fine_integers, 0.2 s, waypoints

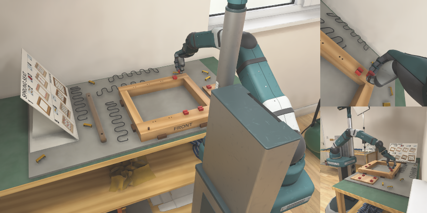R 54 730 103, 1 0 -100, 0 100 0, 16, tips 15 31 124, 21 61 125, 4 61 125. Base. Camera -491 -417 830, 28 74 -61, 93 -36 -1
5376,72979,10325,7,31316,5,1557,1487,3075,12370,2085,6132,12482,405,6131,12540,0,0,0

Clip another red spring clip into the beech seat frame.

5469,72952,10334,37,31428,29,79,1591,3890,12173,2069,5643,12389,443,5842,12419,-4369,-2,16
